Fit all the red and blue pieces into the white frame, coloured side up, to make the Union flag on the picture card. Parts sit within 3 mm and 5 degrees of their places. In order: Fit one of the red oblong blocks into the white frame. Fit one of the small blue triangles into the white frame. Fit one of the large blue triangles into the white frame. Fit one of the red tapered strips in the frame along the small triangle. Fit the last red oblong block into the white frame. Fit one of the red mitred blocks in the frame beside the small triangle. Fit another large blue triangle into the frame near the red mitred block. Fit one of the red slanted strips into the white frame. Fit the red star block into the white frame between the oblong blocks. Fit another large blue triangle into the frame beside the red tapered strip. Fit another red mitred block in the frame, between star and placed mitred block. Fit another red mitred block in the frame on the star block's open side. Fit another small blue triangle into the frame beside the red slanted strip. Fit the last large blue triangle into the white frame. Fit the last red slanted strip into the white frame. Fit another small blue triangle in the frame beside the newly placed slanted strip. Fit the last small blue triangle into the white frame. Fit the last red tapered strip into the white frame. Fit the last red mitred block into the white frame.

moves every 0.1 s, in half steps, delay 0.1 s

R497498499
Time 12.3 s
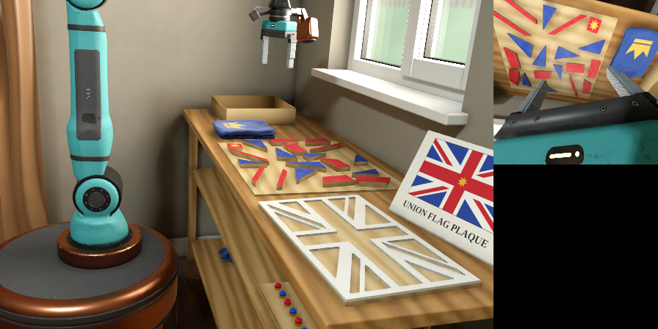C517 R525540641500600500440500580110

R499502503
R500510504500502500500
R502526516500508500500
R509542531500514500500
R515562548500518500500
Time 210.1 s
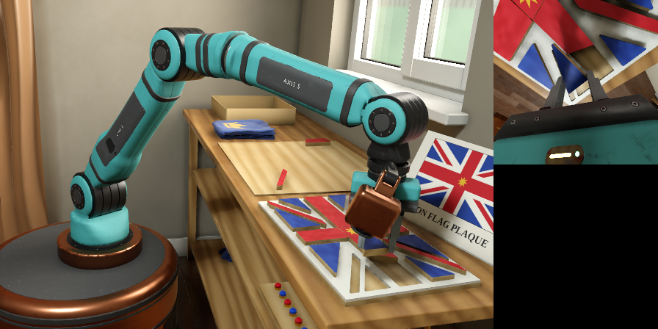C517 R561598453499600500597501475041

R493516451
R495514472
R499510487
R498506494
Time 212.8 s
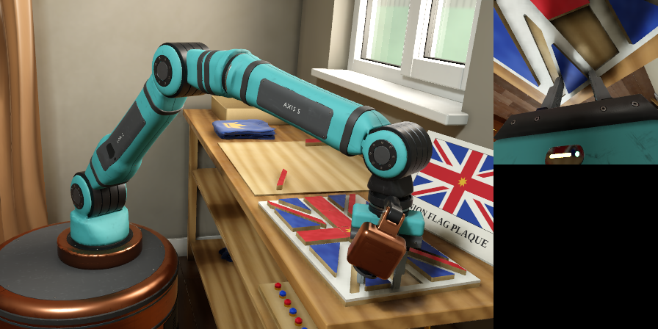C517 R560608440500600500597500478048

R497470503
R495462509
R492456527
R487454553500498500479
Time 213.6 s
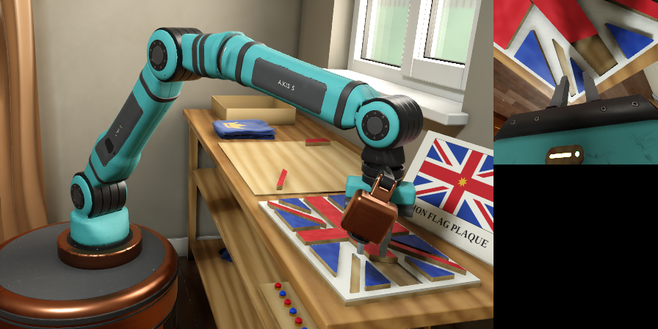C517 R558598452500600499598500478027

R470494636
R468496637
R469496639
R468496637502498499500
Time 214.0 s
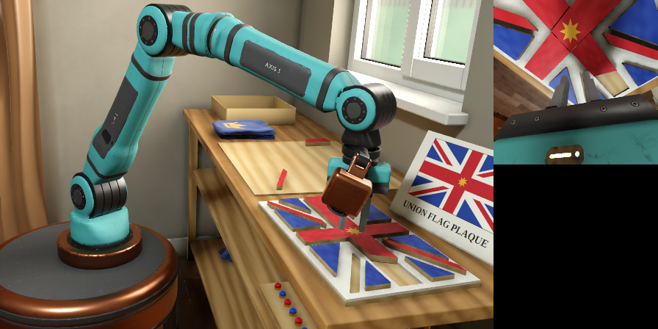C517 R553597474500600499598500478027

R470496638
R470498636
R470498638
R470496636
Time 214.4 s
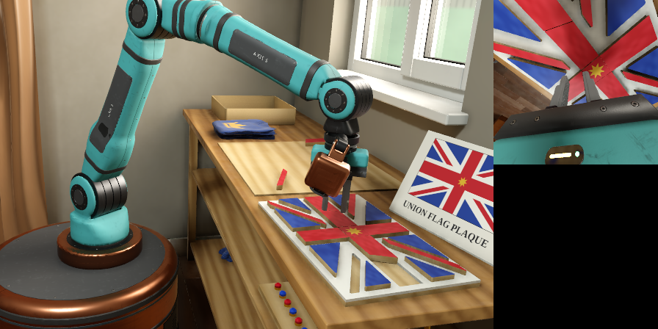C517 R549597497500600500598500479027

R468496637
R470496636500498500500
R469496639
R470496638
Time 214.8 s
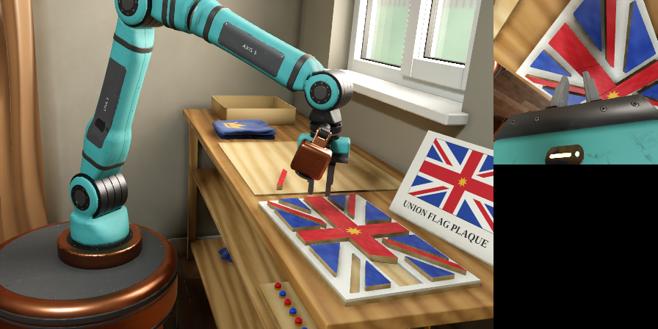C517 R544597519500600499598500479027

R469496639
R470498636
R468498637503498501500
R470498636
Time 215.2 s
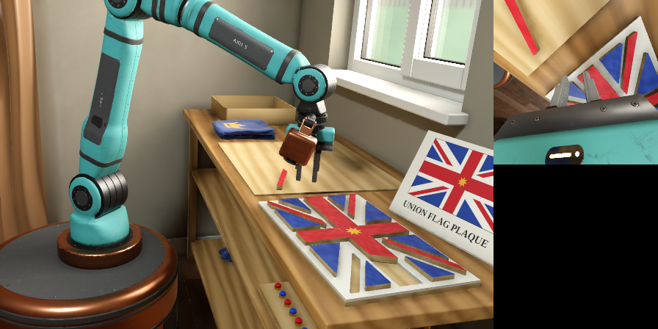C517 R541597540500600499598500480027

R470498636
R471502633
R473506624
R474512610
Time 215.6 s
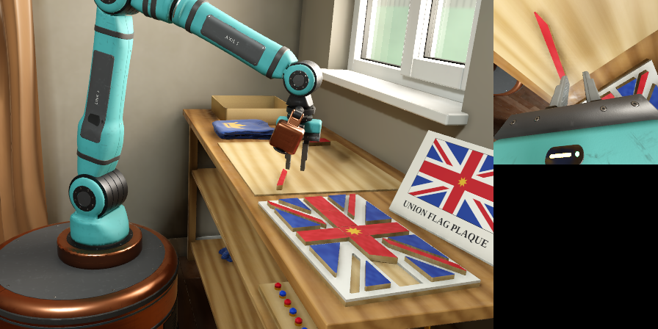C517 R535598565500600499598500481027

R481516590502498499500
R483518570
R489518548
R493516529
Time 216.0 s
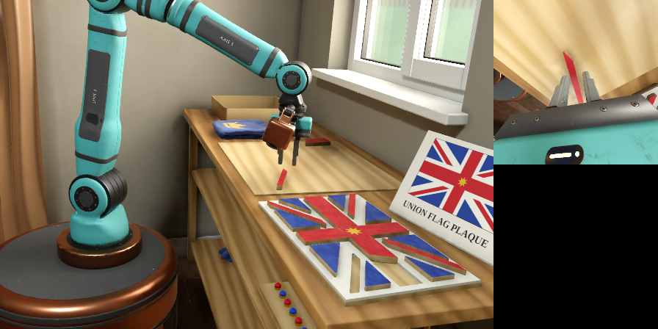C517 R532601581500600500598500481027

R495514515
R496510506
hold
hold
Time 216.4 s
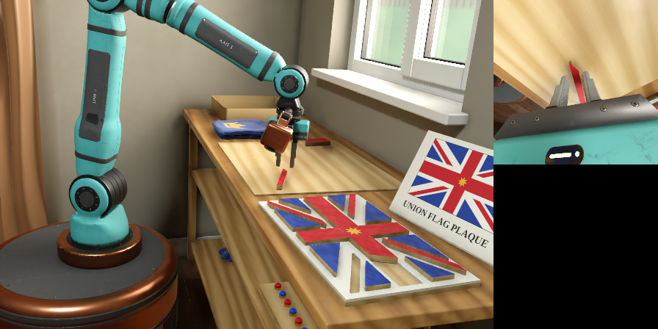C517 R531603585500600500598500481027

hold
R497506499
R497514499
R497520499
R500520500
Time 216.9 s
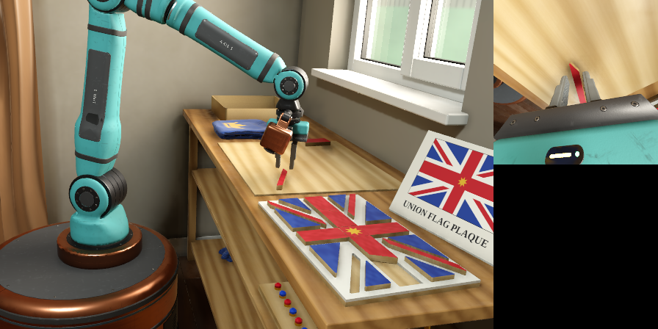C517 R531605585500600500598500481027

R498516501
R498512501
hold
R498502501
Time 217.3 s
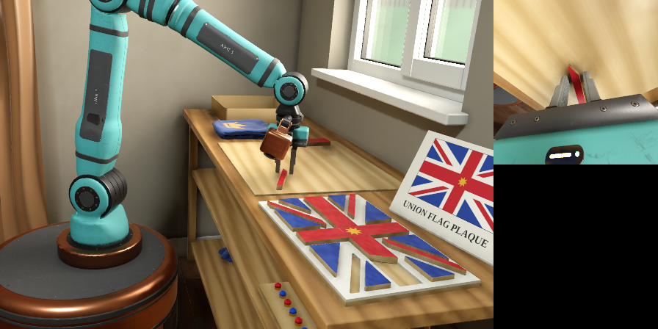C517 R531608585500600500598500481027

hold
R498498501500500500473
hold
hold
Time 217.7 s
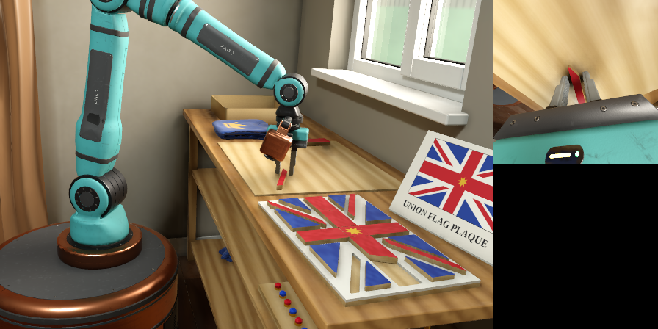C517 R532609585500600500598500481023

hold
R497498499
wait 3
R498490501
R498482501
R499470498
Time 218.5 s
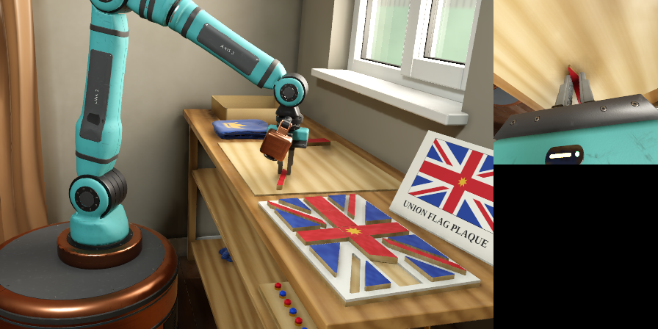C517 R532608585500600500598500481014

R499460492
R504452472
R509450449
R515458416
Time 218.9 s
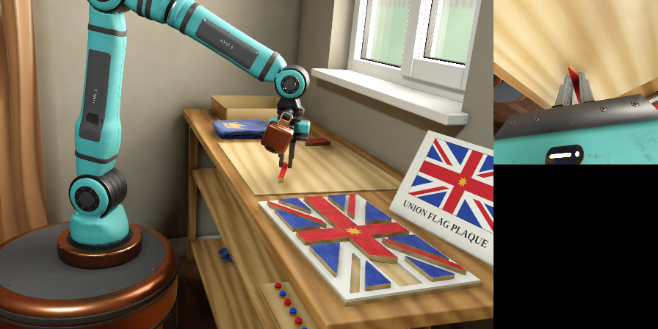C517 R532602582500600500598500481014

R520468390
R523480372
R524490365497502499500
R525496362
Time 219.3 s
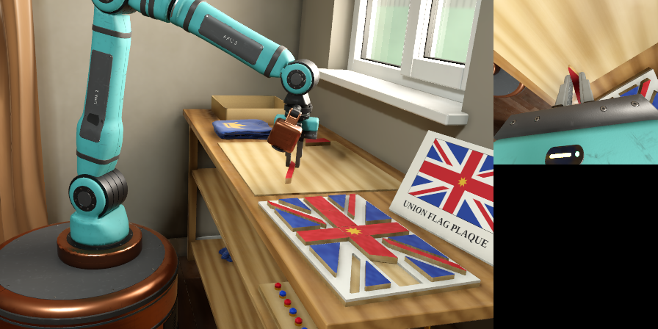C517 R535597565500600501598500481014

R525498362
R525498362
R525498362
R525498362
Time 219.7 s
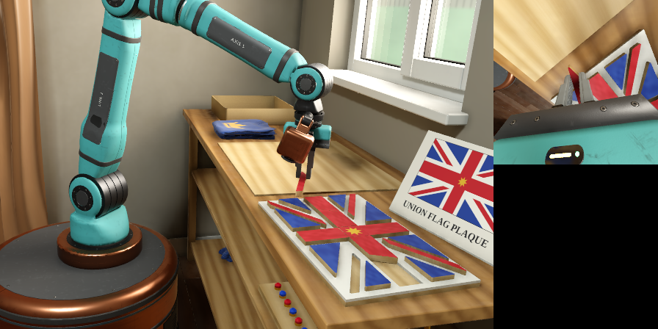C517 R540597542500600500598500481014

R526498359
R526498359
R527498361
R525498362500502500500
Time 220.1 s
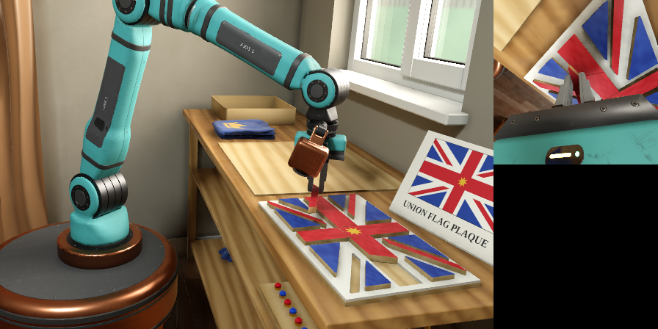C517 R544597519500600500598500481014

R525498362
R525498362
R525498362
R526500364
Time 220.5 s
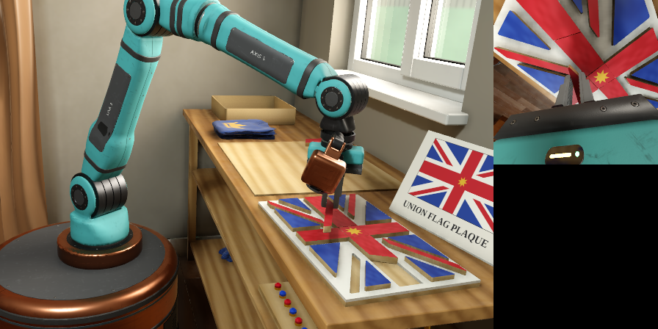C517 R548597499500600501598500480014

R524502365
R524508375
R521512388
R516514409
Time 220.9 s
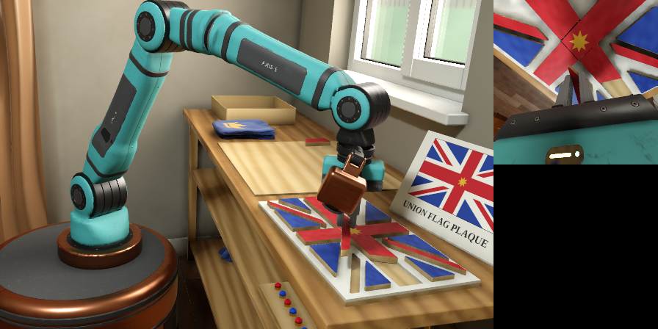C517 R553598474500600501598501480014

R511516428
R507514454
R504514472
R501510487
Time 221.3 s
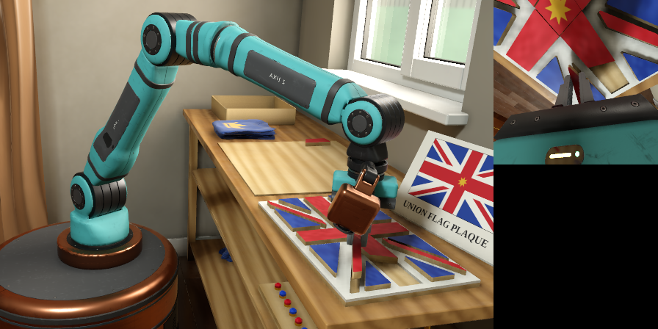C517 R555601462500600501598500480014

R498508494
hold
hold
hold
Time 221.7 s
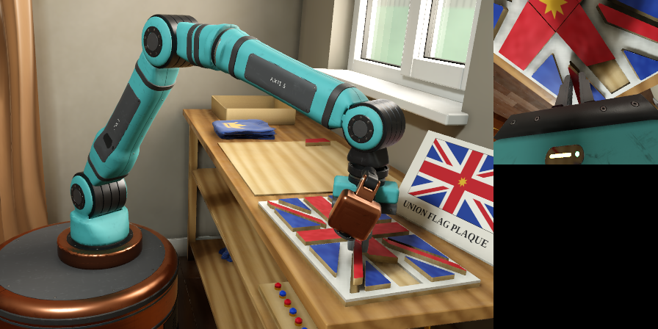C517 R555603461500600500598500480014

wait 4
R498502501500504500500
R498506501500506500500
R498512501
R498516501
R498516501
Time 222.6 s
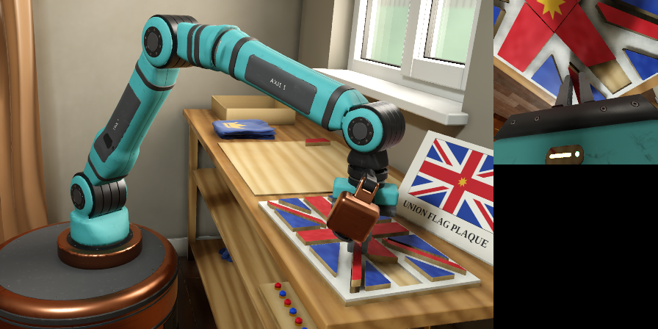C517 R555604461500600500597500478014

R498514501
R498510501
R498508501499502498510
R497504499499502498507
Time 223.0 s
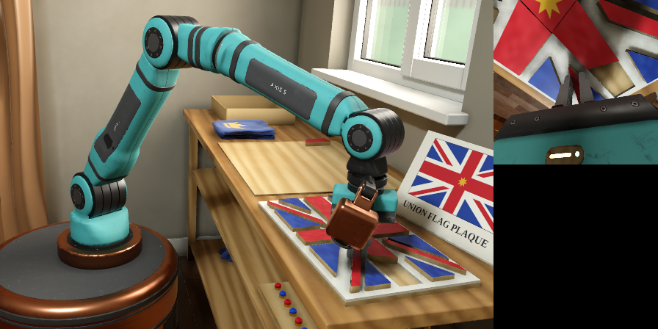C517 R555607461500600500597500477014

hold
R496498500500500500500
hold
hold
R498490501
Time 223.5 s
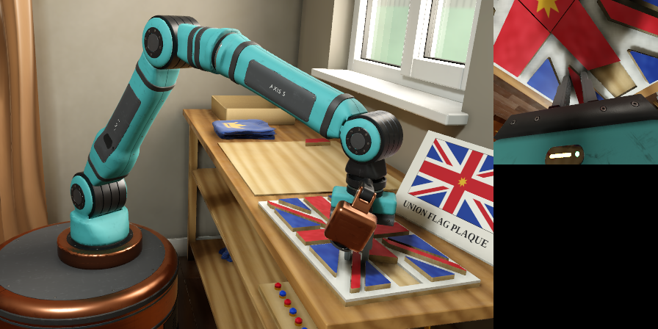C517 R555608461500600500597500477021

R498482501
R500470504500496500500
R498462512500492500500
R500456530500478500500
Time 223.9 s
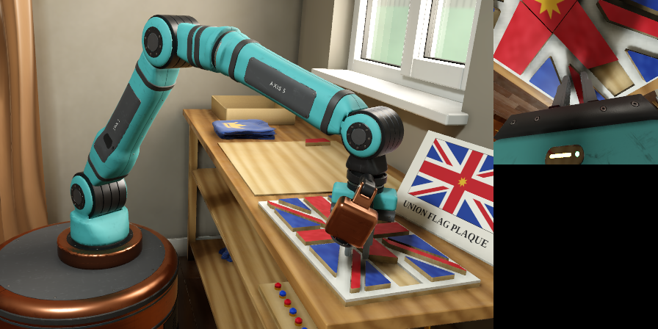C517 R555605462500600500597500478021

R500454556500462500540
R501460591500446500540
R501468618500438500540
R505480637500434500540
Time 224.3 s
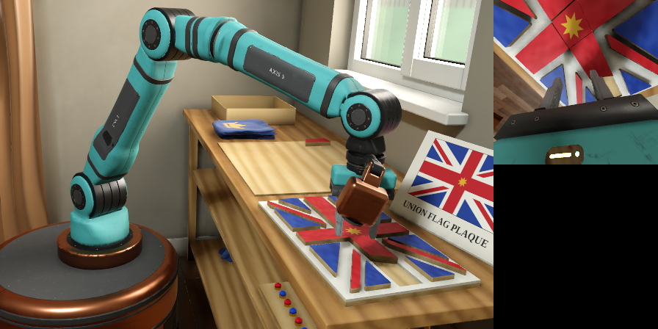C517 R556600469500600500600500495053

R503488644500432500537
R504494646500432500500
R502496646502432499500
R502496646502432499500
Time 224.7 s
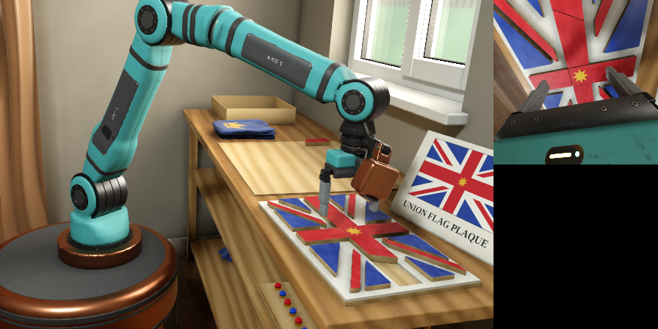C517 R557597495499600499593501538108

R502496646502432499500
R503496648502432499500
R505496647502432499500
R505496647502432499500
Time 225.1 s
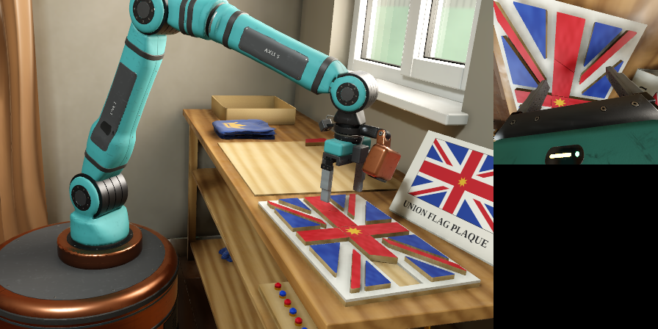C517 R558597519500600500571501571108

R505496647502432499500
R503498648502432499500
R503498648502432499500
R503498648502432499500
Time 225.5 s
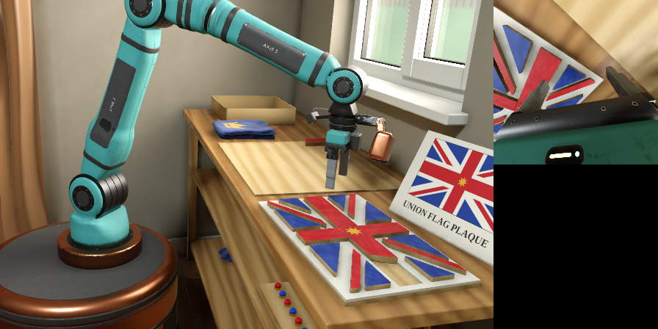C517 R559597544500600500538501592108

R505496647502432499500
R505496647502432499500
R505496647502432499500
R503496648502432499500
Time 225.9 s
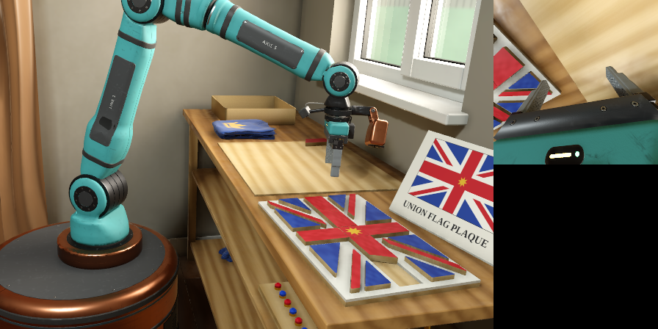C517 R560598568500600500499500600108

R505496647502432499500
R505496647502432499500
R505498647502432499500
R505496647502432499500
